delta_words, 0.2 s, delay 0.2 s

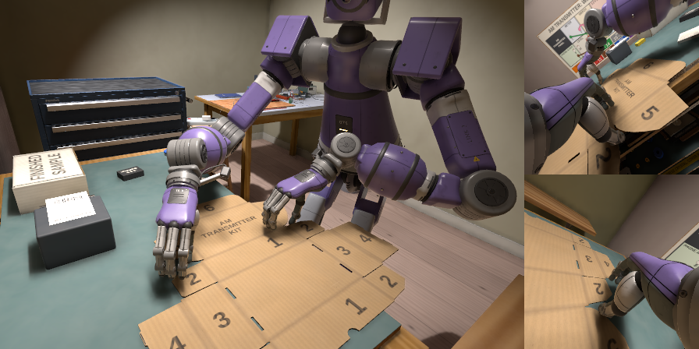R -125 382 442, 1 94 -33, 4 -33 -94, 53, tips 18 15 125, 21 83 126, 4 83 125, -12 83 122. L 62 391 613, -24 96 -14, 84 28 47, 58, tips 16 -10 125, 21 -83 126, 4 -83 126, -12 -83 122. Base. Camera 419, 2 41 91, 100 -5 0

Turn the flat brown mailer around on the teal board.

R right 17 down 4 away 85 tipaway 2 ccw 8 open 11t497489500i500500500m500500500r500500500 L right 57 near 26 cw 10 open 1t499500499i500500500m500500500r500500500 B500500500
